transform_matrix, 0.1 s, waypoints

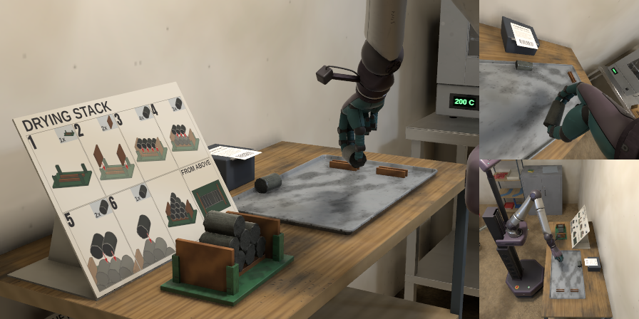R 475 -219 120, -1 0 -100, 66 -75 0, 50, tips 15 14 124, 24 79 125, 6 79 125, -10 42 57, -22 41 52. Base. Camera -153 1231 502, 51 -82 -25, -85 -53 -1
matrix: 0.753 0.658 -0.008 0.475 0.658 -0.753 -0.004 -0.219 -0.009 -0.002 -1.000 0.120; gripper: 0.050; thumb: 0.015 0.014 0.124; index: 0.024 0.079 0.125; middle: 0.006 0.079 0.125; ring: -0.010 0.042 0.057; little: -0.022 0.041 0.052
base: 0.000 0.000 0.000

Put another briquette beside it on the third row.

matrix: 0.681 0.732 -0.005 0.477 0.732 -0.681 -0.001 -0.170 -0.004 -0.003 -1.000 0.122; gripper: 0.036; thumb: 0.015 0.029 0.122; index: 0.023 0.073 0.124; middle: 0.006 0.070 0.123; ring: -0.009 0.041 0.057; little: -0.021 0.042 0.051
base: 0.000 0.001 0.000
